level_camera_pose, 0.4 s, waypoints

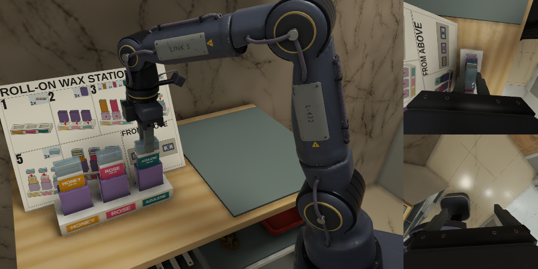R 849 339 691, 0 100 0, 96 0 -29, 110. L -116 439 638, 0 100 0, 47 0 -88, 23. Base. Camera 595, 2 54 84, 100 -3 0
R712585423500600500596500471110 L471610409500600500547500412023 B500500500

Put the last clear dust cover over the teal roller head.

L471610409500600500547500412044
